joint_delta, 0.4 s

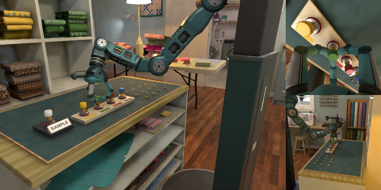R joints -44 33 83 39 -101 118, 376 388 842, 0 0 -100, 50 -87 0, 21, tips 0 -19 135, 16 9 135, -16 9 135. Torso joints 624. Base. Camera -337 844 1145, 66 -68 -32, -72 -69 -1

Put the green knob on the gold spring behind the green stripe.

R498492511488519528501t500499500i501500500m499500500 B500500500
